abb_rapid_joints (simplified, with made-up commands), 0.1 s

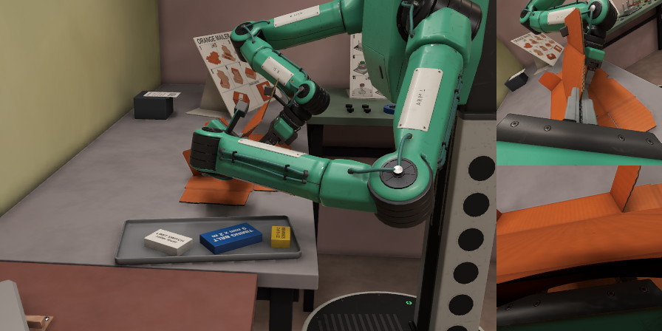R joints 75 16 -117 127 24 -101 127, 426 -35 18, 67 -8 -74, -11 -99 0, 80. L joints 25 47 -37 100 131 -76 -121, 464 156 110, -29 -94 -17, -74 33 -59, 2. Torso joints 645. Base. Camera 458 1380 465, -1 -95 -32, -100 1 1
T_ROB_R: MoveAbsJ [74.6,15.6,-117.0,126.8,24.2,-101.3,126.6], v10, fine, tool0;
T_ROB_R: g_MoveTo 80.0;
T_ROB_L: MoveAbsJ [25.2,47.1,-36.9,100.3,131.1,-75.8,-120.9], v10, fine, tool0;
T_ROB_L: g_MoveTo 2.2;
Set_torso [645.5];
Set_base [0.0,0.0,0.0];

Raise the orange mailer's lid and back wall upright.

T_ROB_R: MoveAbsJ [73.9,16.4,-117.0,126.2,24.0,-99.2,127.1], v60, fine, tool0;
T_ROB_L: MoveAbsJ [27.3,46.9,-37.0,100.1,130.8,-74.9,-115.8], v100, fine, tool0;
T_ROB_L: g_MoveTo 0.0;
Set_torso [644.0];
